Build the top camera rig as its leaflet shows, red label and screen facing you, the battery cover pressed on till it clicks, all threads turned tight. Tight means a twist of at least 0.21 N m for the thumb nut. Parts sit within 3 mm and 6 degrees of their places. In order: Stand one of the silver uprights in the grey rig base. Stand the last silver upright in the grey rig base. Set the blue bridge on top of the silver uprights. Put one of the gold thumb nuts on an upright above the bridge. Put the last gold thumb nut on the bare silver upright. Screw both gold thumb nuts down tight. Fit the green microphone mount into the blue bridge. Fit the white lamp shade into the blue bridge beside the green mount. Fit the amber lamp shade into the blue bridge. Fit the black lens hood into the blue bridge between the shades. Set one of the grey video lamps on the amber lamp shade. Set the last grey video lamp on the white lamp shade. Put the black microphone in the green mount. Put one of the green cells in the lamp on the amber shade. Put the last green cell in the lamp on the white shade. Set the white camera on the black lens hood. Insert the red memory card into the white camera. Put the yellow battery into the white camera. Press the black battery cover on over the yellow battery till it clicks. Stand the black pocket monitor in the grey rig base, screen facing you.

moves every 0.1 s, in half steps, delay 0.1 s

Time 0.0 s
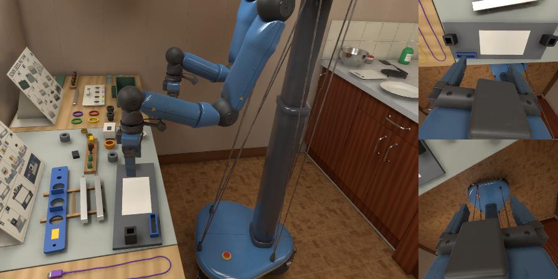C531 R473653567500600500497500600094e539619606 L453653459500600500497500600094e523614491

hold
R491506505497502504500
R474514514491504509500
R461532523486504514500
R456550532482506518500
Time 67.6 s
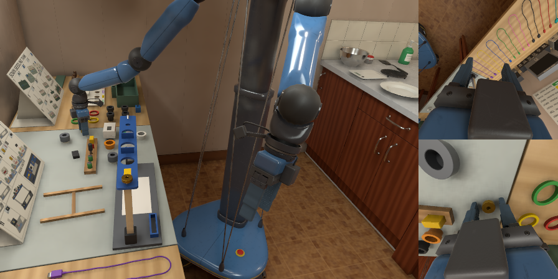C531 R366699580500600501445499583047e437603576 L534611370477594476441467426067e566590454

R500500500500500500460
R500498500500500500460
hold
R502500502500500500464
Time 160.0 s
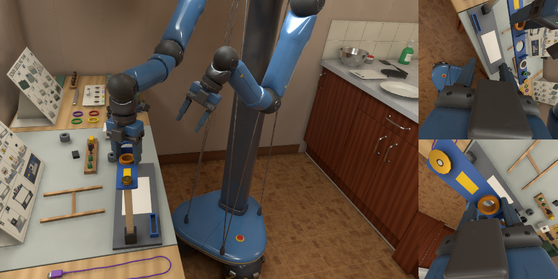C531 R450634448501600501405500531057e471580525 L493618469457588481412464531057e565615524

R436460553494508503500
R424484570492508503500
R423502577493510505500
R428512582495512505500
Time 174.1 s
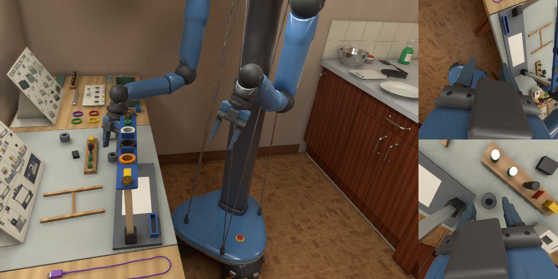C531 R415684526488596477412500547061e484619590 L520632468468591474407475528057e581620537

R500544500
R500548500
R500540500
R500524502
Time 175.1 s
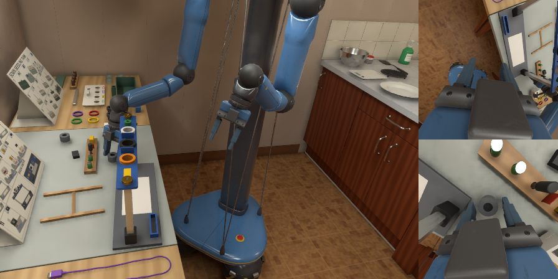C531 R415695526488597478412500547061e482619588 L520632468468591474407475528057e581620537

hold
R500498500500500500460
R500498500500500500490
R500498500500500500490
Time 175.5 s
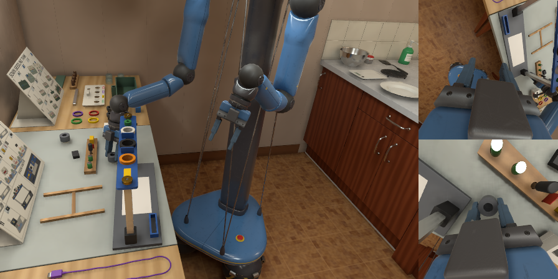C531 R415695526488597478412500547041e482619588 L520632468468591474407475528057e581620537

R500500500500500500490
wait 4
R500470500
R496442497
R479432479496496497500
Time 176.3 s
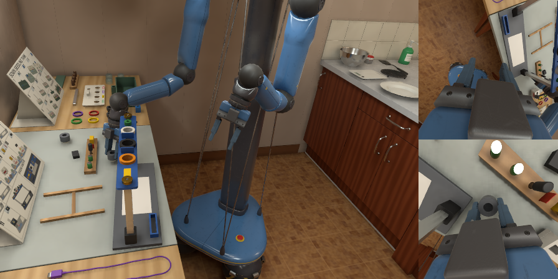C531 R414689526488597478412500547040e483619589 L520632468468591474407475528057e581620537

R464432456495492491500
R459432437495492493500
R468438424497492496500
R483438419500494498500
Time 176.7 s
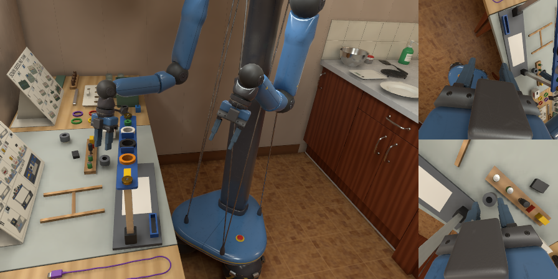C531 R407674513494596474409505542031e472616580 L520632468468591474407476528057e581620537

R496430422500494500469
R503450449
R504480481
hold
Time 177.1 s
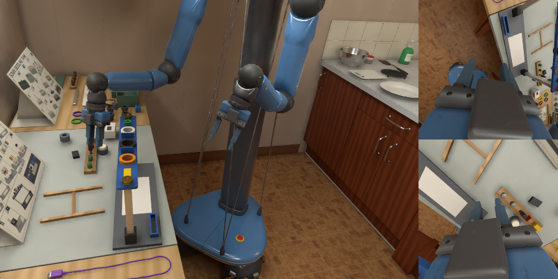C531 R407664502494596474408505539031e467613573 L520632467468591474407475528057e581620537

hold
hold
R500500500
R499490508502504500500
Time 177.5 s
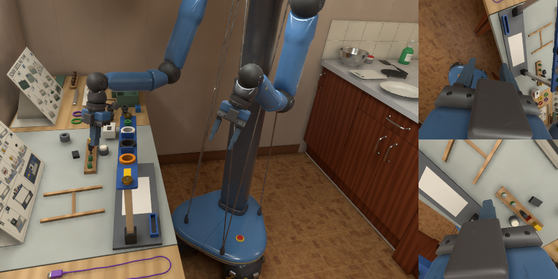C531 R407665502494596474408505539000e467613573 L520632468468591474407476528057e581620537

R495474527504510497500
R492480549507518495540
R488512566509526495540
R488540574511530494540
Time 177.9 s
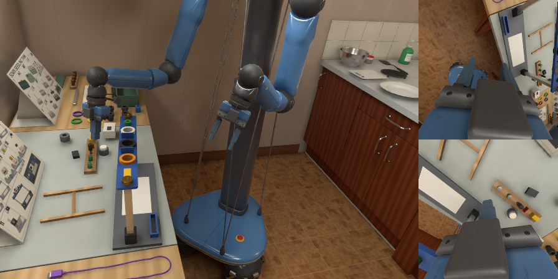C531 R405663511494598479414506551000e468614576 L520632468468591474407475528057e581620537

R492554576513530492540
R493554569513530492540
R493544557513530494540
R493534553513530494537
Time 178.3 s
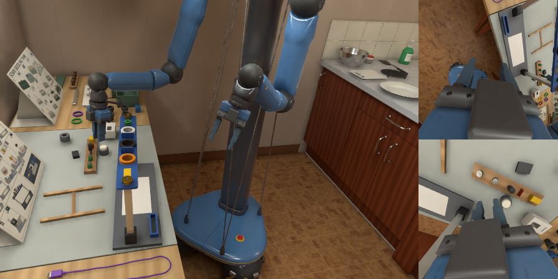C531 R403674526496599490429504570038e470616580 L520632468468591474407475528057e581620537

R493526553511528494500
R495526551509526495500
R498530543509522495500
R498534533507514495500
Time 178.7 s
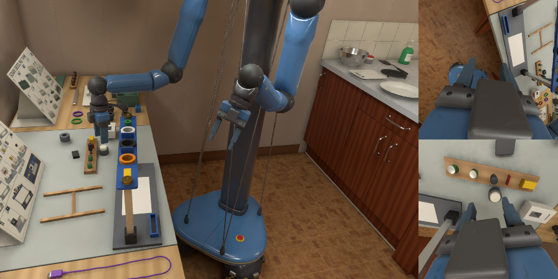C531 R402679536499600497443502582060e470616582 L520632468468591474407475528057e581620537

R498532516504508497500
R499522506
R500508502
hold
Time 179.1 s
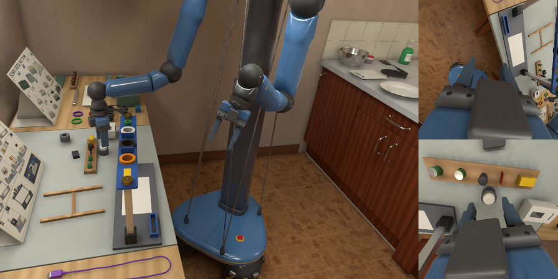C531 R401685540500600500447500585060e469616582 L520632468468591474407475528057e581620537

hold
hold
hold
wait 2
R498516500
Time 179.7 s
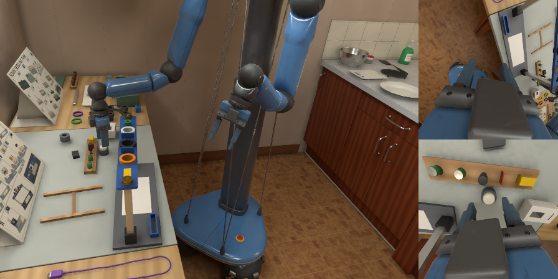C531 R402685540500600500447500585060e469616582 L520632468468591474407475528057e581620537

R496532503
R498534502
R500532500500500502500
R500530500
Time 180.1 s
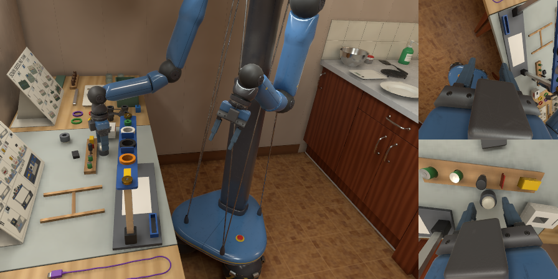C531 R401691540500600500447500585060e467615581 L520632468468591474407475528057e581620537

R500526500
R500514500
R500504500
hold
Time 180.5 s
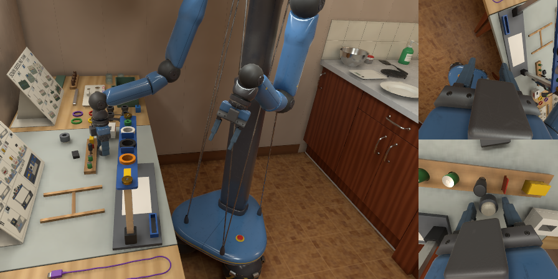C531 R401696540500600500447500585060e466615581 L520632468468591474407475528057e581620537

R500500500500500500460
R500500500500500500460
R500498500500500500460
hold
R500500500500500500460
R500500500500500500490
